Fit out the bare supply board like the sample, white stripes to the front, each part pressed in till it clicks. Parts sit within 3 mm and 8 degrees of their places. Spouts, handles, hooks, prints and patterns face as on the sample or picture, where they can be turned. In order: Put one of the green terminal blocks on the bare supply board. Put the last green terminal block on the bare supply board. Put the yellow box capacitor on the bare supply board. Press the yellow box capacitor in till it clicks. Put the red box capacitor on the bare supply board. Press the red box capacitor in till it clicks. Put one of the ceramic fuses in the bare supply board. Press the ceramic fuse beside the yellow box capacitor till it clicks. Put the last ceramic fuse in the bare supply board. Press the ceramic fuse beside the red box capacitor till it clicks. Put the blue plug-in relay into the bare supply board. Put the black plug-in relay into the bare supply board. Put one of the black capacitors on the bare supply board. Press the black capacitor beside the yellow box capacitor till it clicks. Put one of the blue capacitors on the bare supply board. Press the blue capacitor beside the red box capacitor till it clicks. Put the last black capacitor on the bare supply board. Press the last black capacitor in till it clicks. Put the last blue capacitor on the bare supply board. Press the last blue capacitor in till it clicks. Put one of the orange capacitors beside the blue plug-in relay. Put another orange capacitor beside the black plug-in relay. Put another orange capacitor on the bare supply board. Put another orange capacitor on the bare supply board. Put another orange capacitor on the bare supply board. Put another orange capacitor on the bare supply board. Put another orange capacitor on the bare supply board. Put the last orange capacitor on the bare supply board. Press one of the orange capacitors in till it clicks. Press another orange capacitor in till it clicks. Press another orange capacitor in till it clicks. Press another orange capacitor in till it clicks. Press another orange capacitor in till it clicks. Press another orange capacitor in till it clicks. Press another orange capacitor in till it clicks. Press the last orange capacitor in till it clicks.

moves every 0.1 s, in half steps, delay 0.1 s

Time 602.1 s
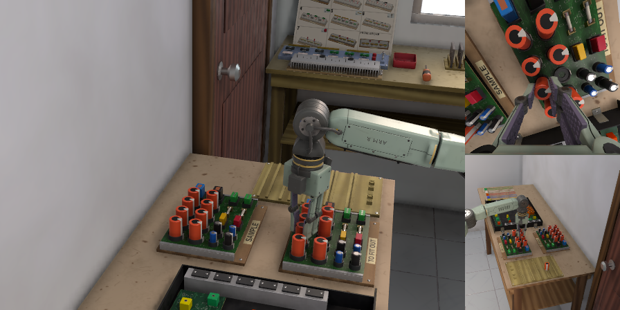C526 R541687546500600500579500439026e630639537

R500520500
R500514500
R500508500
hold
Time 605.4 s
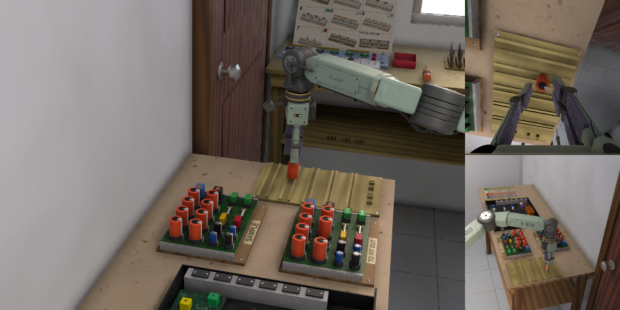C526 R543683631500600499503501600038e612628572

R502516501
R503526499
R500532500
R500528500
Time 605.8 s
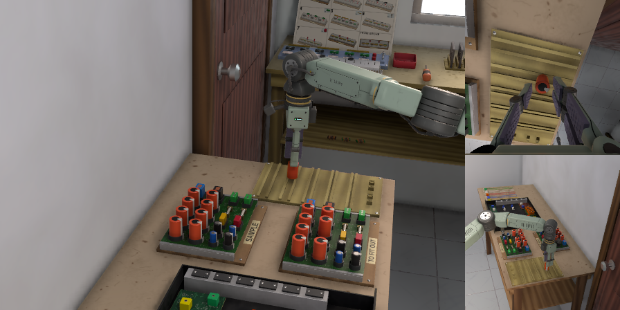C526 R544686631499600500504500600038e612629571

R500520500
R500510500
hold
hold
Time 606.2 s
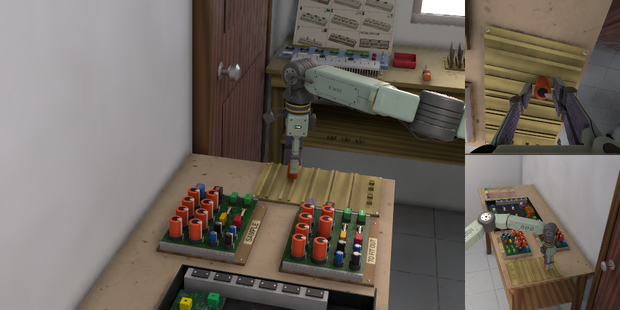C526 R544691631499600500504500600038e611631571

hold
R500500500501500498462
hold
hold
hold
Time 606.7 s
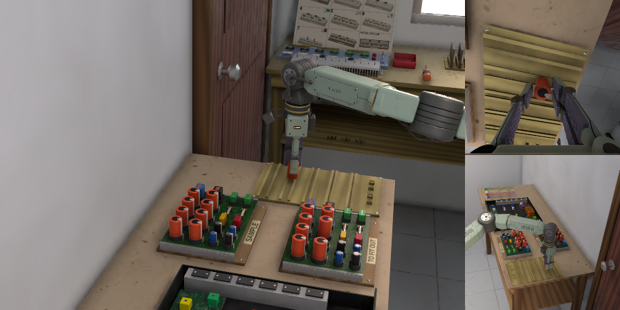C526 R544691631500600500504500600032e611631571

hold
hold
hold
hold
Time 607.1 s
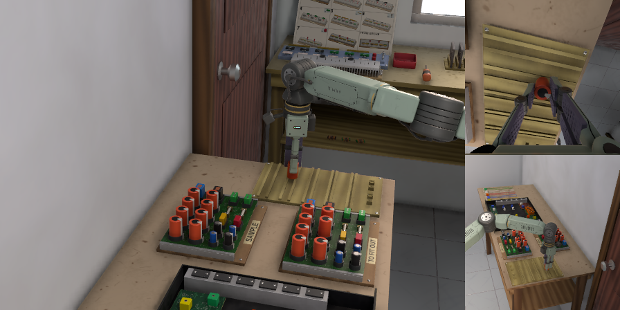C526 R544691631500600500504500600026e611631571

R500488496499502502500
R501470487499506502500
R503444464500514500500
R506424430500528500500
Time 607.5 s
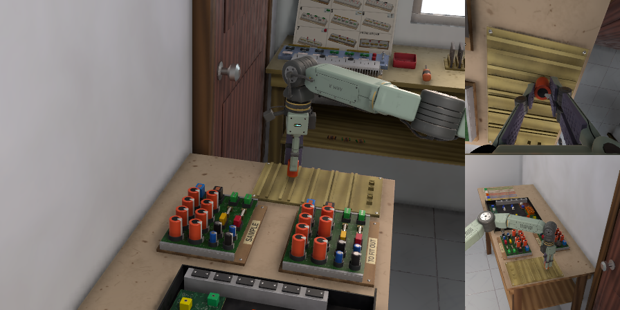C526 R544688630499600500506500600026e612630570

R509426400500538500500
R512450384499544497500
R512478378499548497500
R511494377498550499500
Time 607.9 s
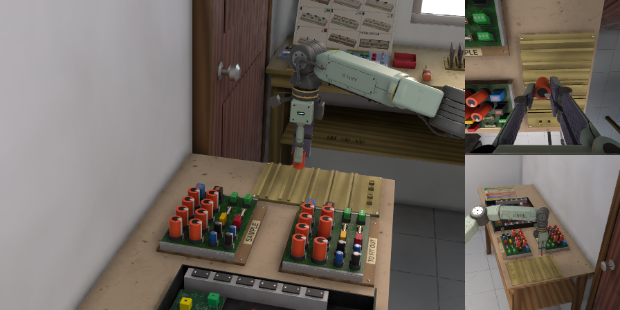C526 R546674610499600500531500595027e619625558

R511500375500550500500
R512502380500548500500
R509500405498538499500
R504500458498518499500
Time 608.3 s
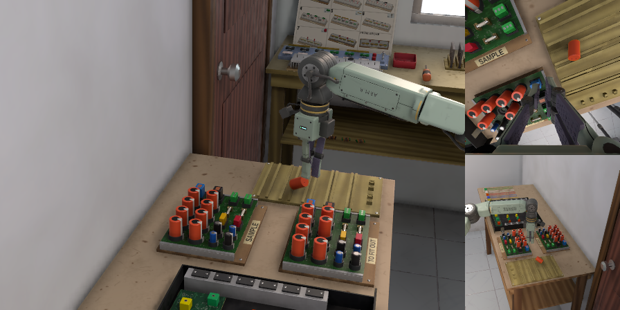C526 R548673583499600501564500577006e629627544

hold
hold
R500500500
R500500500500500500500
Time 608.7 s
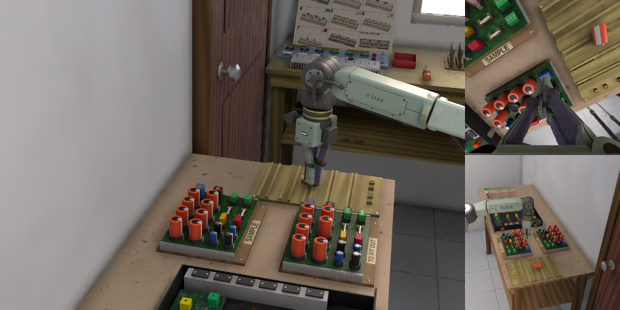C526 R549673578500600500570500572000e630627542

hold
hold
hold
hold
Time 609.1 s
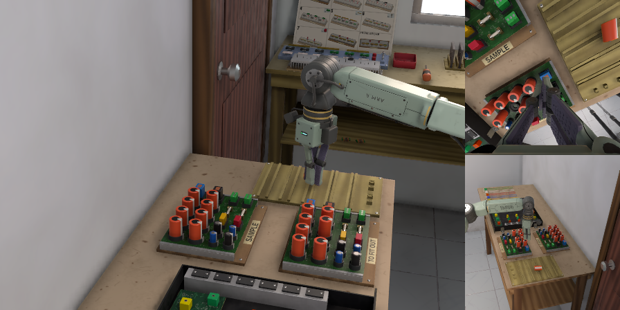C526 R549673578500600500570500572000e630627542

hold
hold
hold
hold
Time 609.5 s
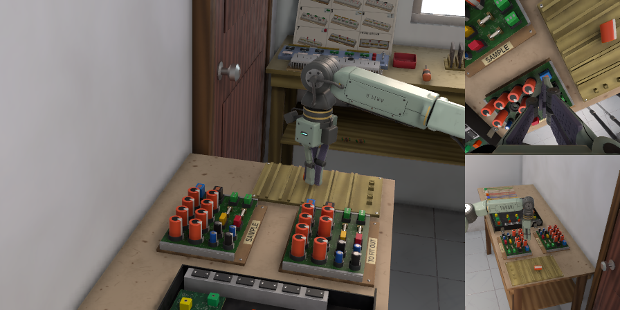C526 R549673578500600500570500572000e630627542

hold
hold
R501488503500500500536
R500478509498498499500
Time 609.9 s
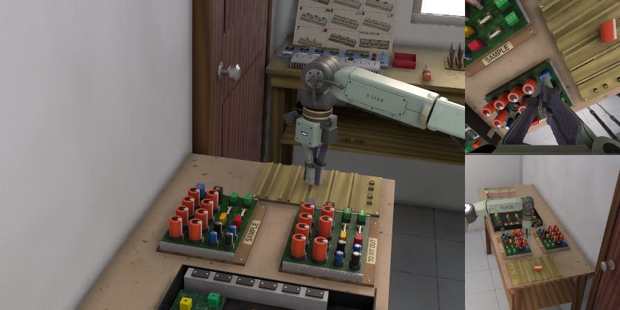C526 R549673578500600500570500572000e630627542

R503484532494492493500
R505494560489486486500
R507500589481480478500
R509502610479476473500
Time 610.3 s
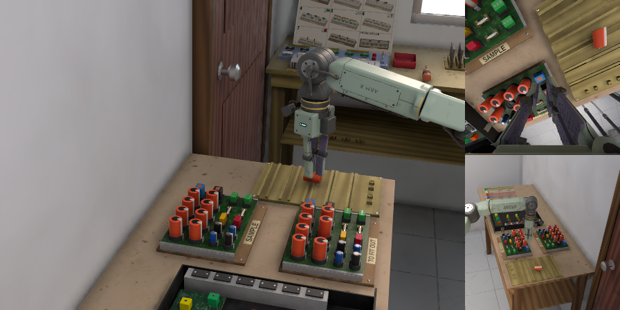C526 R549670585505600496566500575018e626625548

R511512620479474470500
R512528622479474470500
R511556615483476470500e450526638
R509578604487478472500e465526634
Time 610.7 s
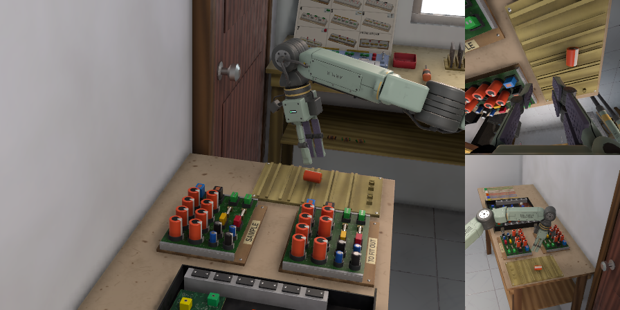C526 R551673610528595484550500587036e612627574

R507570576489484482500e478530600
R504550544493492490500e490528555
R503528517
R500508504
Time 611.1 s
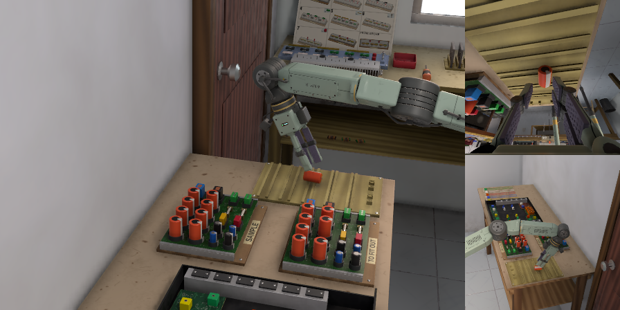C526 R553687626545587480539501592036e606633597

hold
hold
R498512499
R498522499
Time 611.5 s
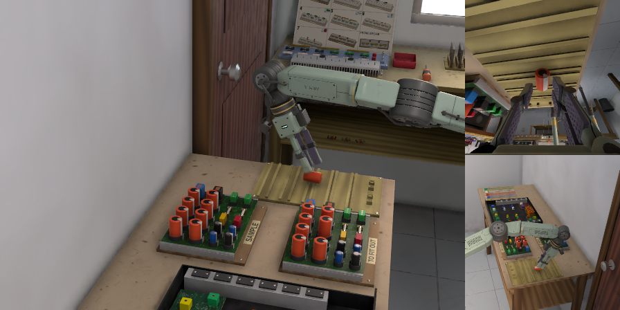C526 R553688627545587481539500592036e606634597

R498526499500502500500
R499526502
R499522502
R500516500
